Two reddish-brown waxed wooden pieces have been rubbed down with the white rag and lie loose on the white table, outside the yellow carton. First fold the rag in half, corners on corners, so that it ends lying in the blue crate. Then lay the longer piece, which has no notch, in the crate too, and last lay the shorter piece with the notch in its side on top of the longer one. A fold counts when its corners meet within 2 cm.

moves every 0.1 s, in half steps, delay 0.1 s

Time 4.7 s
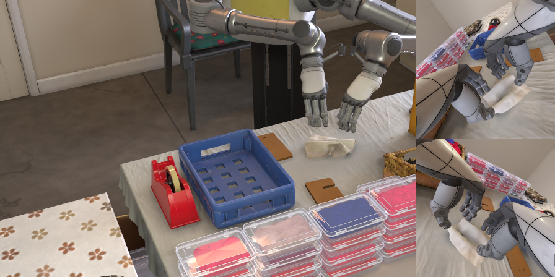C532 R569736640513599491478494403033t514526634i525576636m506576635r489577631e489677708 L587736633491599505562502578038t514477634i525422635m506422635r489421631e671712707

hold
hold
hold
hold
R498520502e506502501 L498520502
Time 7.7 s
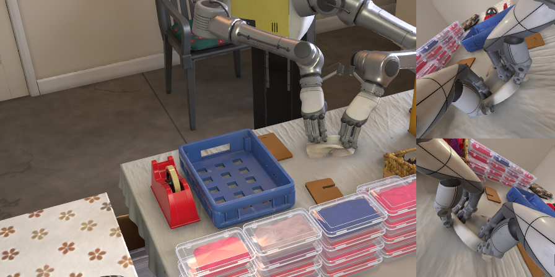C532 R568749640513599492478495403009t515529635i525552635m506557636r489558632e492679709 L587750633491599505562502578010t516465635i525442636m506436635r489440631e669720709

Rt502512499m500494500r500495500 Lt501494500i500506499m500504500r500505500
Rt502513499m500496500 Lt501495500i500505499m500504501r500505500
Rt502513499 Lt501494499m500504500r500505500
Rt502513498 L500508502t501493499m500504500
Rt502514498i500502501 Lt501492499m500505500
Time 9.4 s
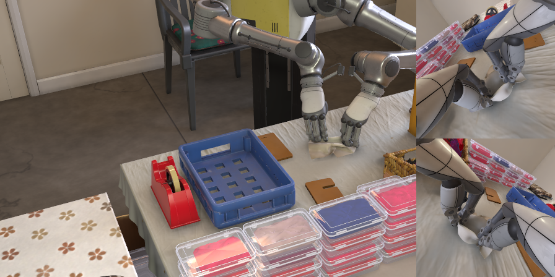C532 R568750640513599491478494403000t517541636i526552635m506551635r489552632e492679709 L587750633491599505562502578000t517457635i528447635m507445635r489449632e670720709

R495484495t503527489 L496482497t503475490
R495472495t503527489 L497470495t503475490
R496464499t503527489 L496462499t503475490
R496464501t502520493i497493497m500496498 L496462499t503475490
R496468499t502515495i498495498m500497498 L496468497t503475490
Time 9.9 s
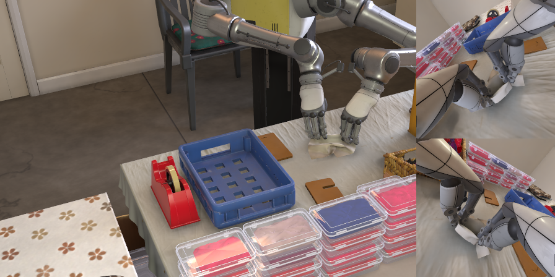C532 R567745638513599491478494403000t517541635i526552635m506551635r489552632e491675709 L586744632491599505562502578000t517457635i528447635m507445635r489449632e669717706

R496480499t502515495i498495498 L496480499t503475490
R498492500t502515496 Lt503475490
Rt502515496 Lt503475490
Rt502515496 Lt503475490
Rt502514495 Lt503475490
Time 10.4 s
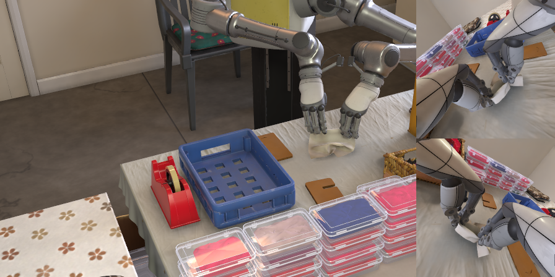C532 R567741638513599491478494403000t517543636i525554636m506552636r489552632e490674709 L585741632491599505562502578000t517457635i528447635m507445635r489449632e669715706

Rt502514495m500496498 Lt503475490
Rt502514495 Lt503475490
R497500504t502514495 L498500502t503475490
Rt502514495 Lt503475490
Rt502514495 Lt503475490
Rt502514496 Lt503475490
Rt502514496 Lt503475490
Rt502514496 Lt503475490
Rt502514495 Lt503475490
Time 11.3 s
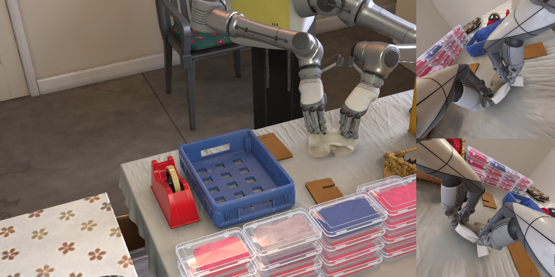C532 R567741638513599491478494403000t517542635i525554636m507552635r489552632e490674709 L585741632491599505562502578000t517457635i528447635m507445635r489449632e669715705

Rt502514495 Lt503475490
R496486499t502514495 L498486500t503475490
R493466493t502514495 L493466493t503475490
R488448488t502514496e501462504 L490448488t503475490
R488440486t502514496e503460505 L488440484t503475490
R486438484t502515495i498493497e505456507 L488436484t503475490
R488438484t502514495e509456507 L488436484t503475490
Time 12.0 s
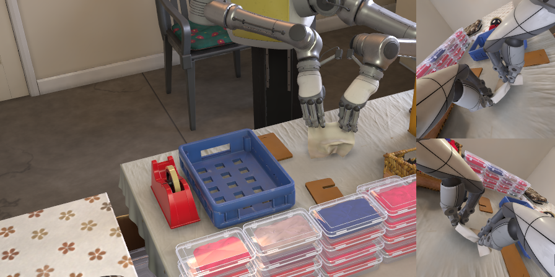C532 R565731635513599491478494403000t517542636i525554636m507552635r489552632e490665710 L583731628491599505562502578000t517457635i528447635m507445635r489449632e667709699

R488436484t502514495 L488436484t503475490
R488436484t502514495 L488436484t503475490
R486438484t502514496i498493498 L486438484t503475490
R486438486t502514496 L486438484t503475490
R486440486t502514496 L488438486t503475490
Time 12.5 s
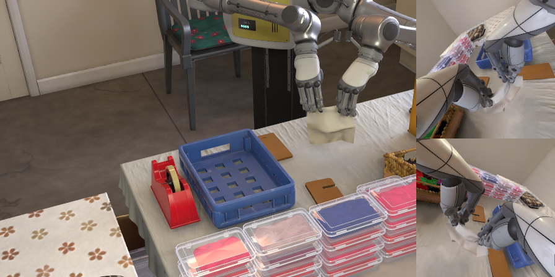C532 R562715630513599491478494403000t517542635i525554636m507552635r489552632e490657711 L580715624491599505562501578000t517457635i528447635m507445635r489449632e662700691

R490442488t502514495 L488442488t503475490m499506497
R491456491t502514495 L491456491t503475490
R494478497t502514495 L496476497t503475490
Rt502514495 Lt503475490
Rt502514495 L500498502t503476490
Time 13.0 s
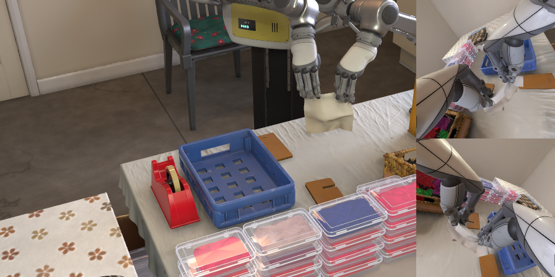C532 R560705627513599491478494403000t517542635i525554636m507552635r489552632e490654712 L578705621491599505562501578000t517457635i528447635m506445635r489449632e660696687

Rt502514495 Lt503476490
Rt502514496 Lt503476490
Rt502514496 Lt503475490
Rt502514496 Lt503475490
Rt502514495 Lt503475490
Rt502514495 Lt503476490
Rt502514495 Lt503476490
Rt502514495 Lt503476490
Rt502514496 Lt503475490
Rt502514496 Lt503475490
Rt502514496 Lt503476490
Rt502514495 Lt503476490
Rt502514495 Lt503476490
Rt502514495 Lt503475490
R495496503t502514495 L494494501500502500500t503475490
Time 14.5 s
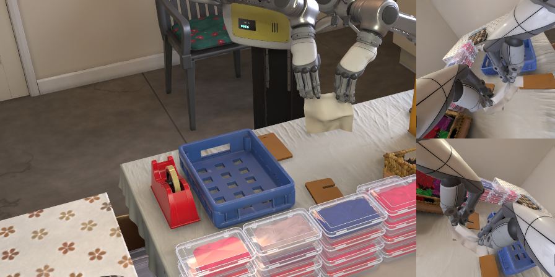C532 R560705627513599491478494403000t517542635i525554636m507552635r489552632e490654712 L578705621491599505562502578000t517457635i528447635m506445635r489449632e659696687

R480486501500508500500t502514495 L474486496500508500500t503476490
R458476497500516500500t502514496 L449476488500514500500t503476490
R440468495500520500500t502514496 L428470480500520500500t503476490
R432468493500522500500t502514496 L417466477498524500500t503475490
R432472493500524500500t502514495 L414470478498524500500t503476490
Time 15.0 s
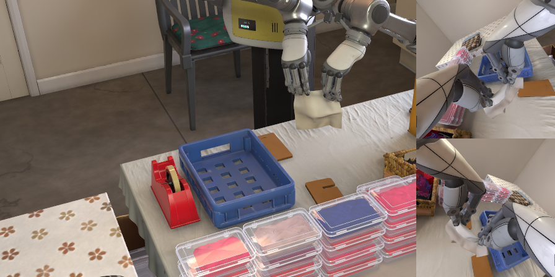C532 R549700625512599489465494406000t517542636i525554636m507552635r489552632e485650713 L565700616492599507572501569000t517457635i528447635m506445635r489449632e647695676

R434480494500524500500t502515495i498493497 L418478479500524502500t503476490
R434486494500526502500t502514495 L418488479500526502500t503476490
R432492493500528502500t502514495 L415492476498528502500t503476490
R428496493500530500500t502515495 L409496475498528502500t503476490
R424498492500530500500t502514496 L405496475498528500500t503476490
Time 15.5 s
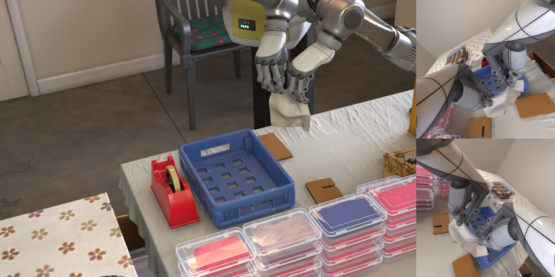C532 R531697623509599487444494418000t517543635i525554636m507552635r489552632e480647715 L543697609493599509587502550000t517456635i528447635m506445635r489449632e625694664

R422498492500530500500t502514496 L405498475498528500500t503476490
R424498494500528502500t502514496 L405498475498528502500t503476490
R430500495500528502500t502513495 L411500476498528502500t503476490
R438504496500526500500t502513495 L421506477498526502500t503476490
R454518497500518500500t502513495 L444518485498516502500t503476490
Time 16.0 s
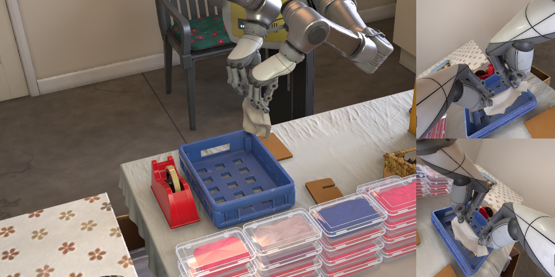C532 R512698620506599485425494435000t517543635i525554636m507552635r489552632e476647715 L519697602496599510597502526000t517456635i528447635m506445635r489449632e598689658

R472530498500510502500t502514496 L465532492498508500500t503476490
R488540500t502514496 L486540498t503476490
R495544503t502514496 L496544501t503476490
R495546503t502514496 L498548502t503476490
R497546504t502514495 L498546502t503476490
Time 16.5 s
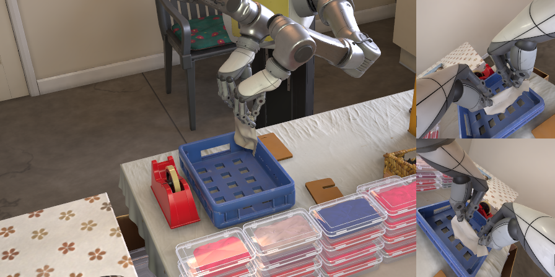C532 R508708619504599484422493438000t517543635i526555636m507552635r489552632e474652714 L514708601496599510598502522000t517456635i528447635m506445635r489449632e595694658

R497546504t502513495 L498546502t503476490
R499540504t502513495 L499540504t503476490
R499522504t502514496 L499524504t503476490
Rt502514496 Lt503476490
Rt502514496 Lt503476490
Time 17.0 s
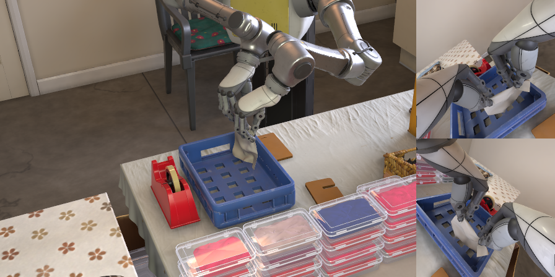C532 R508717619504599484422493438000t517543635i526555636m507552635r489552632e473656712 L514716601496599510597502522000t517456635i528447635m506445635r489449632e596699659

Rt502513495 Lt503476490
Rt502513495 Lt503476490
Rt502513495 Lt503476490
Rt502514496 Lt503476490
Rt502514496 Lt503476490
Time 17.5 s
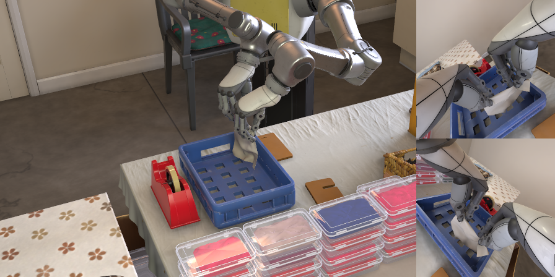C532 R508716619504599484422493438000t517542635i525554636m507552635r489552632e473656712 L514716601496599510597502522000t517456635i528447635m506445635r489449632e596699659

R494506501t502514496 L496506501t503476490
R486518498t502514496 L488518498t503476490
R479526495t502514495 L478524497t503476490
R475524494t502513495 L473522494t503476490
R471520493t502513495 L471520493t503476490
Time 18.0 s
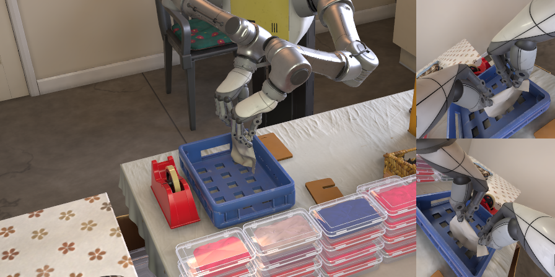C532 R504721618504599485422494438000t517543635i526555636m507552635r489552632e471658712 L510721599496599510597502522000t517456635i528447635m506445635r489449632e592700659

R469518493t502514496 L471518493t503476490
R471516493t502514496 L471518493t503476490
R471518493t502514496 L471516491t503476490
R471518493t502513495 L471516491t503476490
R469518491t502513495 L471518493t503476490
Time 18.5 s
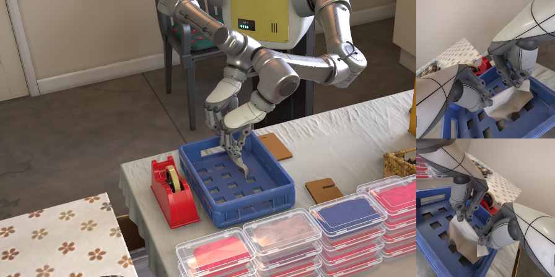C532 R497727615504599485422494438000t517543635i526555636m507552635r489552632e468662712 L503726596496599510597502522000t517456635i528447635m506445635r489449632e584700659

R471518491t502513495 L471520493t503476490
R471520493t502514496 L471518493t503476490
R473520494t502514496 L473520494t503476490
R473520494t502514496 L473522494t503476490
R473522494t502514496 L473520494t503476490
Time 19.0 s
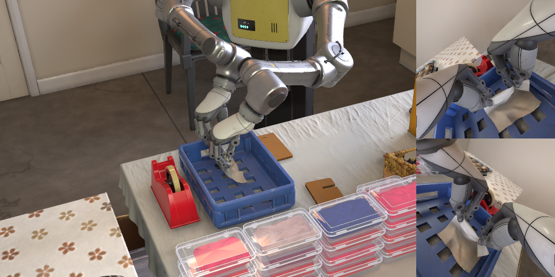C532 R489732612504599485422494438000t517543635i526555636m507552635r489552632e465666712 L496732593496599510597501522000t517456635i528447635m506445635r489449632e574699660

R471522493t502514495 L472520496t503476490
R470522495t502513495 L474522496t503476490
R472522496t502513495 L474522496t503476490
R480516497t502514496 L482514497t503476490
Rt502514496 L492506501t503476490
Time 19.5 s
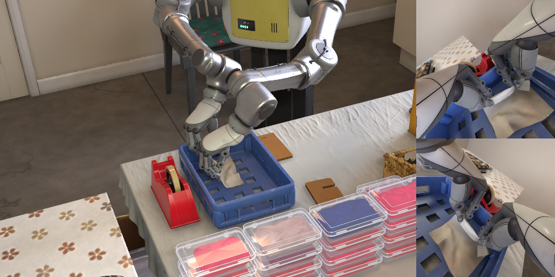C532 R483738610504599485422494438000t517543635i525554636m507552635r489552632e463671711 L489738591496599510597501522000t517456635i528447635m506445635r489449632e564697662

R500498502t502514496 Lt503476490
Rt502513495 Lt503476490
Rt502513495 Lt503476490
Rt502513495 Lt503476490
Rt502514496 L501496506t503476490
Rt502514496 L501496508t503476490
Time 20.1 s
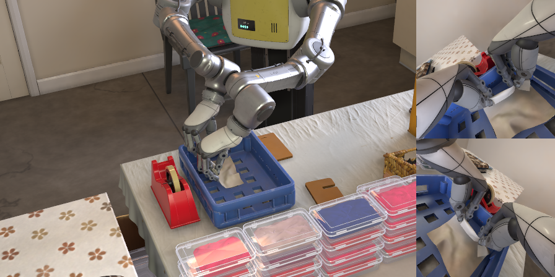C532 R483738610504599484422493438000t517542635i525554636m506552635r489552632e464671711 L489739591496599510597502522000t517456635i528447635m506445635r489449632e563697662

Rt502514496 Lt503476490
Rt502514496 L501496506t503476490
Rt502514495 L501496506t503476490
Rt502513495 Lt503476490
Rt502513495 Lt503476490
R501498504t502514496 L505496507t503476490
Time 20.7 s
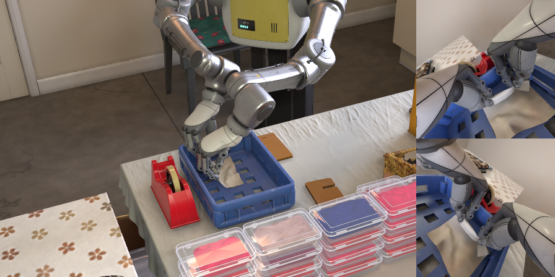C532 R483738610504599484422493438000t517543635i526554636m507552635r489552632e464671711 L489738591496599510597502522000t517456635i528447635m506445635r489449632e564697662

R513496508500498500500t502514496 L517494511500498500500t503476490
R526494512500496500500t502514496 L530494515500496500500t503476490
R534492516500496500500t502514495 L538496516500496502500t503476490
R534494516500496500500t502513495 L538496518500496502500t503476490
R530498515500494498500t502513495 L536498516502496500500t503476490
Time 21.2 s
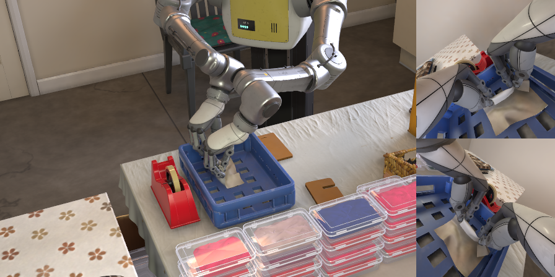C532 R488738611504599484423493436000t517543635i526555636m507552635r489552632e465669711 L495738593495599509597502525000t517456635i528447635m506445635r489449632e577704661

R528502515500494498500t502514496 L534500514502494500500t503476490
R526504514500494500500t502514496 L532504513500494500500t503476490
R526506514500494500500t502514496 L530508513500494500500t503476490
R518510511t502514495 L525510510t503476490
R511514508500496500500t502513495 L513512508502498500500t503476490
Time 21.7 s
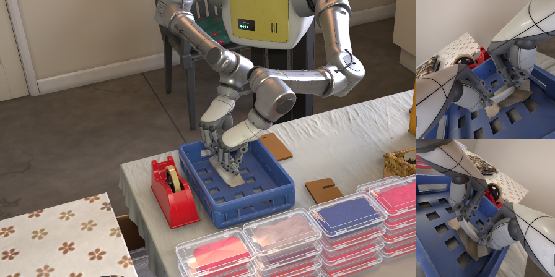C532 R496739614506599485427494432000t517543635i526555636m507552635r489552632e465669711 L504739596495599509595503530000t517456635i528447635m506445635r489449632e587710661

R503516505t502513495 L506516503t503476490
R499514504t502514496 L500514502t503476490
R497508504t502514496 Lt503476490
Rt502514496 L500500502t503476490
Rt502514495 Lt503476490
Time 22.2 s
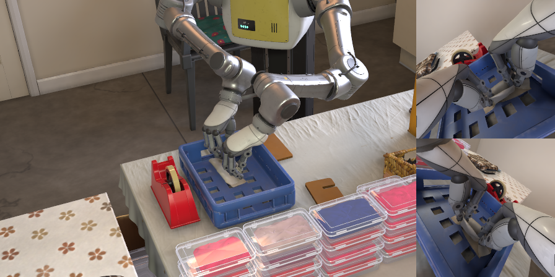C532 R496743615506599485428494431000t517543635i526555636m507552635r489552632e465671711 L504742596495599510595502530000t517456635i528447635m506445635r489449632e588712662

Rt502513495 Lt503476490
Rt502513495 Lt503476490
Rt502514496 Lt503476490
Rt502514496 Lt503476490
Rt502514496 L500496502t503476490
Rt502514495 Lt503476490
Rt502513495 Lt503476490
Rt502513495 L500498502t503476490
Rt502514496 Lt503476490
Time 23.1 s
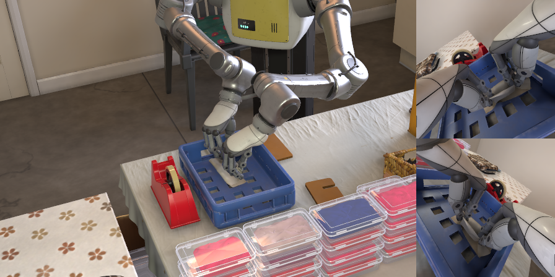C532 R496743615506599485428494431000t517543635i526554636m507552635r489552632e465671711 L505742596494599510595502530000t517456635i528447635m506445635r489449632e588711662

Rt502514496 Lt503476490
Rt502514496 Lt503476490
Rt502513495 Lt503476490
Rt502513495 Lt503476490
Rt502513495 Lt503476490
Rt502514496 Lt503476490
Rt502514496 Lt503476490
Rt502514496 Lt503476490
Rt502514496 Lt503476490
Rt502514495 Lt503476490
Rt502513495 Lt503476490
Rt502513495 Lt503476490
Rt502513496 Lt503476490
Rt502514496 Lt503476490
R497502504t502514496 L500500500t503476490
R497506504t502514496 L501506496t503476490
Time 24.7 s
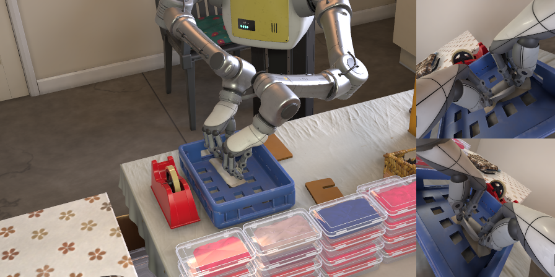C532 R496743615506599485428494431000t517543635i526555636m507552635r489552632e465671711 L505743596494599510595502530000t517456635i528447635m506445635r489449632e588711662

R496508501t502513495 L501508496t503476490
Rt502514495 Lt503476490
Rt502517494i497490497m500495498 L502498502t503476490
Rt502519493i497489496m499494497 Lt503476490
Rt502522492i497488495 Lt503476490
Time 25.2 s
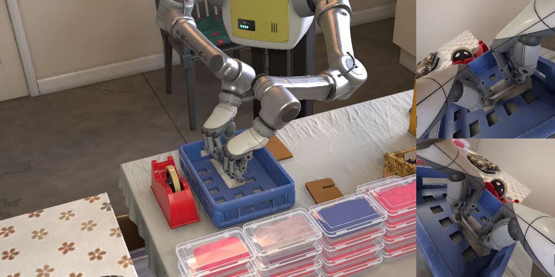C532 R496744614506599485428494431000t517543635i525555636m507552635r489552632e465672711 L505744595494599510595502530000t517456635i528447635m506445635r489449632e587712662

Rt503524491i496487495m499493497 Lt503476490
Rt503525490i496487495 Lt503476490
Rt503525490 Lt502480492i494510496m500504498r500498500
Rt503525490i497486494 Lt500493497i496501499m500496500r500492500
Rt503525490 Lt499508499i498489501m500488501r500488500
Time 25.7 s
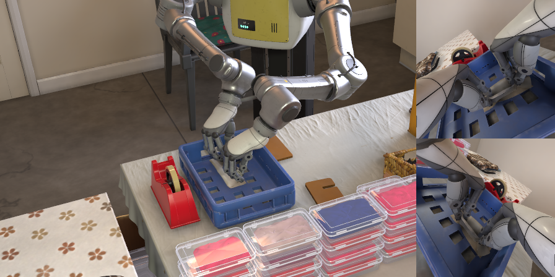C532 R496744614506599485428493431000t517544635i525554636m506552636r489552632e465672711 L505744595494599510595502530000t517456635i527446636m507445635r489448631e587712662

Rt503525490 Lt498512500i499491499m500487501r500485500
Rt502522492i497489496 Lt498513500i499484499m500490501r500489500
Rt502515495i497492497m500495498 Lt499507500i499490499m500496500r500493500
Rt501513496i497493498m500496498 Li500495500
Rt501513496
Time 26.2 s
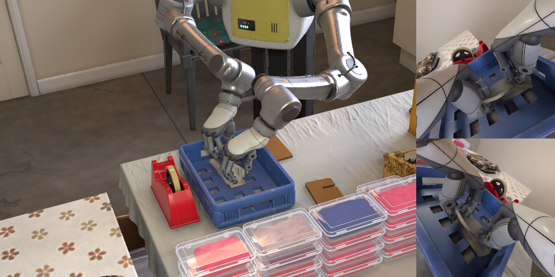C532 R496744615506599485428494431000t517544635i526554636m506552636r489552632e465672711 L505744595494599510595502530022t515469634i525430635m507431636r489431631e587711662

Rt501513496 Li500501500
Rt502513496
Rt502513495
Rt502513495 Lt500499500
Rt501513496
Rt501511496i499495498m500498498r500501500
Rt500502498i500503500m500506499r500508500
Rt499494499i499505499m500511499r500510500
Rt499492499i500513501m500512500r500513500
Rt499491500i500515500m500510501
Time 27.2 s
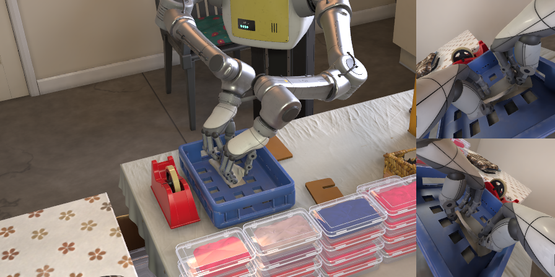C532 R496744615506599485428494431005t517539634i524558635m506562635r489562631e465672711 L505744595494599510595502530021t516468634i525431635m507431635r489430631e587712662

Rt499495500i500509500r500506500
Ri500502499
hold
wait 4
R501496504
hold
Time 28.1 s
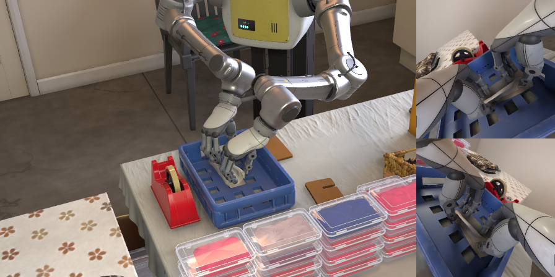C532 R496744615506599485428494431017t516534634i525567635m506567636r489568632e465671711 L505744595494599510595502530021t516468634i525431635m507431635r489430631e587712662

hold
R497496504 L499494504m500501500r500501500
R497486504 L499484504r500502500
R500474502 L500474502t500495499i500502499m500502499r500506500
R498468502 L496468499t500499500i500501500m500501500r500501500
R494470501 L492468497t500498500m500501500r500501500
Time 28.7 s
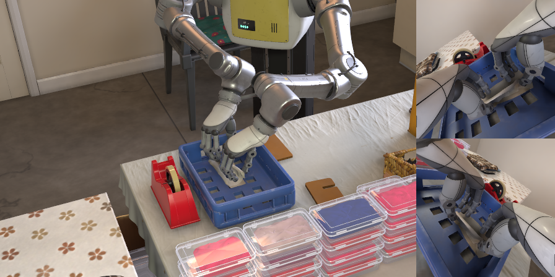C532 R496741615506599485428493431017t516534634i525567635m506567636r489568632e465669711 L505741595494599510595502530017t516466634i525432635m506432635r489434631e587709661

R488474500 L485474494t500493498i500504499m500502499r500502500
R486478498 L480478489t500500501i500500501m500501500r500499500
R490486500 L485486494t500499500i500500501r500500499
Lt500495499i500502500m500502500r500498500
L502498502t500502500i500501500m500499500
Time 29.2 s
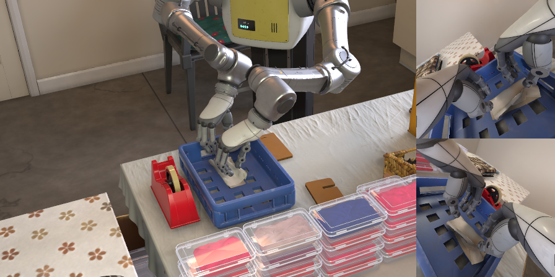C532 R493736614506599485428494431017t516534634i525567635m506567636r489568632e463667712 L501736593495599510595502530014t516463634i525433636m507434635r489434631e582705660

hold
L501498504t499506501i500498500r500498500
L509502507t499506501i500495500m500495501r500495500
L521506509t499506500i500494500m500495500r500495500e522506500
L529508511r500496500
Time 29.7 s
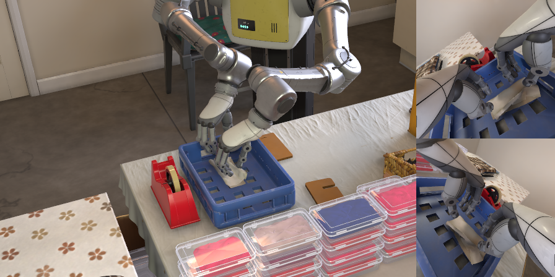C532 R493736614506599485428494431017t516534634i525567635m506567636r489568632e463667712 L503737593495599510595502530021t516468634i525431635m507430636r489430631e585706660

R500496502 L527510510
L519512509
L509514507
L505516505
L504518503
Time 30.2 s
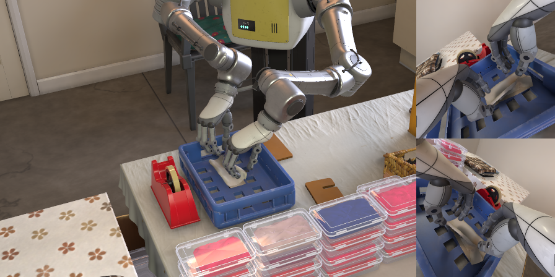C532 R493736614506599485428494431017t516534634i525567635m506567636r489568632e463667712 L508741594495599510595502530027t515471634i525428636m507428635r489427631e590709661

L500518502
L497516504
L499508504
hold
hold
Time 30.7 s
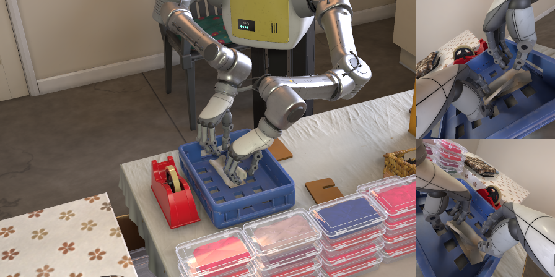C532 R494736614506599485428494431017t516534634i525567635m506567636r489568632e463667712 L508744594494599510595502530027t515471634i525428636m507428635r489427631e590711661

L499498504
Lt500499500i500502500m500501500r500502500
Lt501495500i500505500m500505500r500505500
Li500505500r500505500
Li500506500m500505500r500505500
Lt500497500i500506500m500505500r500505500
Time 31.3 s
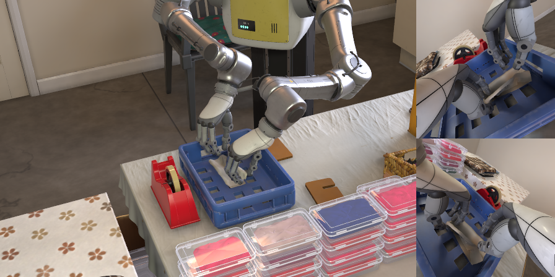C532 R494736614506599485428494431017t516534634i525567635m506567636r489568632e463667712 L508744594494599510595502530017t516466634i525433636m507433635r489432631e590711661

Lt500497500i500506500m500505500r500505500
Lt500497500i500506499m500505500r500505500
Lt500497501i500506500m500505500r500505500
Lt500497500i500505500m500505500r500505500
Lt501496500i500505500m500505500r500505500
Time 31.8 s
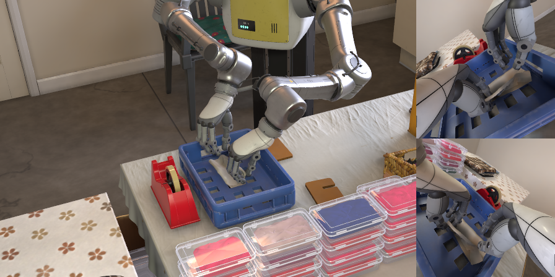C532 R493736614506599485428494431017t516534634i525567635m506567636r489568632e463667712 L508744594494599510595502530005t516462635i525442636m507441635r489440632e590711661

Lt501494500i500506499m500505500r500506500
Li500505499m500505500r500506500
Lt501495500i500504499m500505500r500505500
Lt501493500
Lt501492499
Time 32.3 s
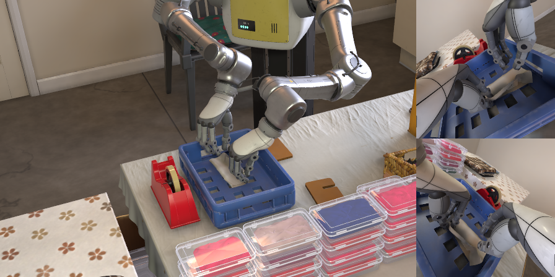C532 R494736614506599485428494431017t516534634i525567635m506567636r489568632e463667712 L508744594494599510595502530000t517459636i526446636m507447636r489448632e590711661

Lt501493498i498503499m500503499
Lt502487495i497507497m499505497
Lt502482493i497510496m499507496
Lt502480493i497511496
Lt502481493
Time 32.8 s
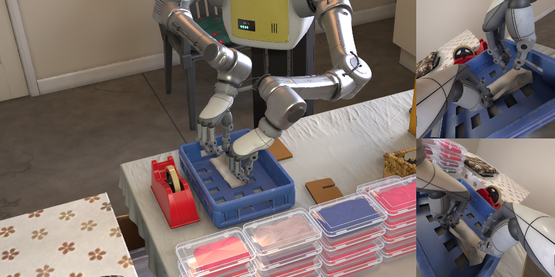C532 R494736614506599485428494431017t516534634i525567635m506567636r489568632e463667712 L508744594494599510595502530000t517458635i525446636m506448635r489449632e590711661

Lt502481494
Lt502481493
Lt502481493
Lt502481493
L498494502t502481493
L496490497t502481493
L497490495t502481493
L495494495t502481493
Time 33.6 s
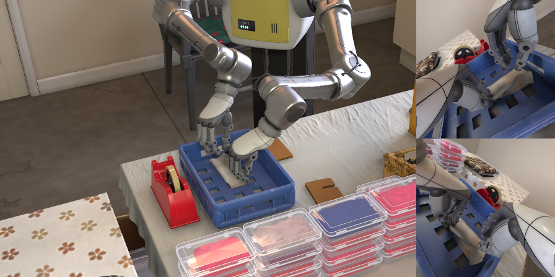C532 R493736614506599485428494431017t516534634i525567635m506567636r489568632e463667712 L508743594495599510595502530000t517458635i525446636m506449635r489449632e589710661

L495496495t502481493
L493498495t502481493
L497500495t502481493
L499502496t502480493
Lt502480493
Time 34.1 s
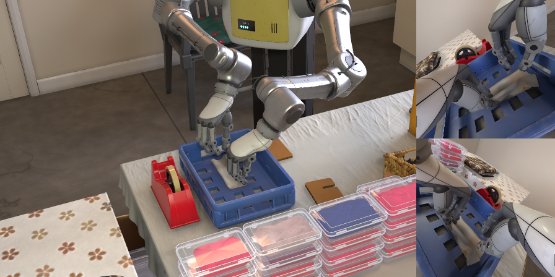C532 R494736614506599485428494431017t516534634i525567635m506567636r489568632e463667712 L507744591495599510595502530000t517458635i525446636m506449635r489449632e586709661

L498500502498500500500t502481493
Lt502481493
Lt502480493
L499496504t502480493
Lt502481493
Lt502481493
Lt502480493
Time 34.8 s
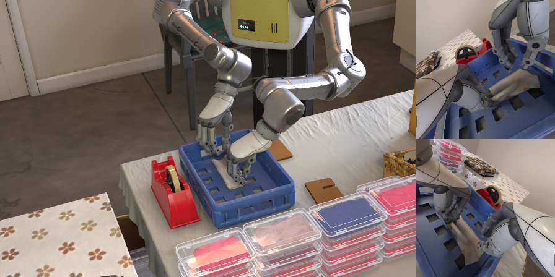C532 R494736614506599485428494431017t516534634i525567635m506567636r489568632e463667712 L507744591495599509595502530000t517458635i525446636m506449635r489449632e586709661

Lt502480493
Lt502481493
Lt502481493
Lt502480493
Lt502480493
Lt502481493
Lt502481493
Lt502480493
Lt502480493
Lt502481493
Lt502481493
Lt502481493i498509496m500504498
Lt501489496i499503498m500498499r500495500
Lt499502498i500492500m500488500r500489500
Lt499509499i500487501m500486500r500486500
Lt498511500i499486501m500486501r500491500
Li499493499m500493500r500493500
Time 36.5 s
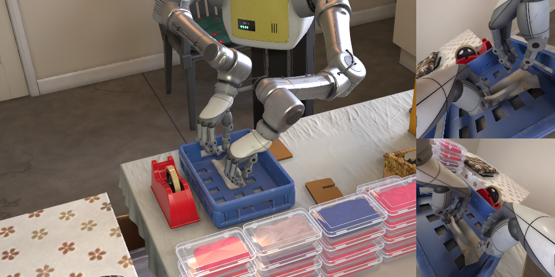C532 R494736614506599485428494431017t516534634i525567635m506567636r489568632e463667712 L507744591495599509595502530014t516464634i525433637m506435635r489435632e586709661

Lt500503500
Li500501499
hold
hold
L499486504
L499472504
